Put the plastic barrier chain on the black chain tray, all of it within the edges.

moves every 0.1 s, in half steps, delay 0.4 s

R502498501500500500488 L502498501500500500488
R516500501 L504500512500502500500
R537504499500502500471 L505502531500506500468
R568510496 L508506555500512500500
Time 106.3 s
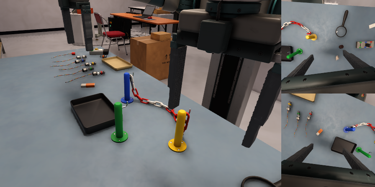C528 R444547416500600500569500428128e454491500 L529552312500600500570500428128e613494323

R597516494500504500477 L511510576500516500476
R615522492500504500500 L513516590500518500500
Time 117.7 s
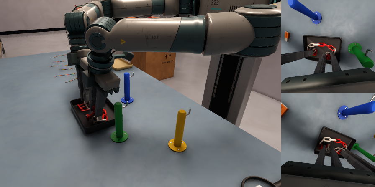C528 R452589391508594467570471435020e453520498 L464590373480596520566529431020e563519353

R503496500500500500514 L503498500500500500514
hold
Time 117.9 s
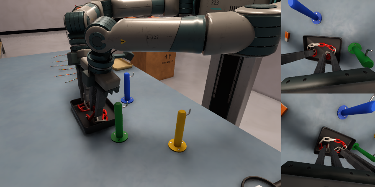C528 R452589391508594467570471435020e453520498 L464590373480596520566529431020e563519353

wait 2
R503490502500500500503 L504488501500500500503
R503476507 L507474497
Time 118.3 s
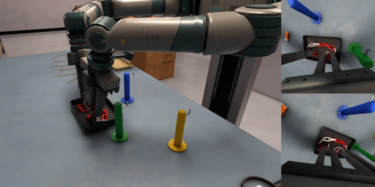C528 R452589391508594467570471435034e453520498 L464590372480596520566529431034e563519353

R500450514500500500513 L510450492500500500513
R494424525 L516424487
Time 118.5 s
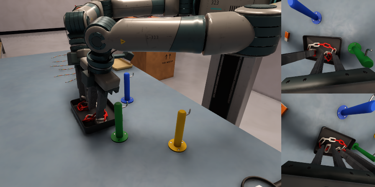C528 R452589391509594467570471435034e453520498 L464590372480596520566529431034e563519353

R489404541500500500520 L523402484500500500520
R482392553 L527390482e517440483
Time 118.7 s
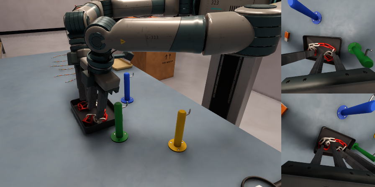C528 R452589391509594467570471435037e453519498 L464589372480596520566528431037e563519353

R478392563500500500520 L530392482500500500520e516440484
R476402566 L529400479e520444485
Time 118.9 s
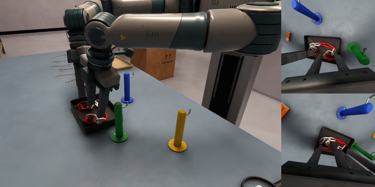C528 R452584392509594467570471435050e452517500 L465584372480596520566528431050e564516351

R479422558500500500510 L526422484500500500510
R484442545 L519442487
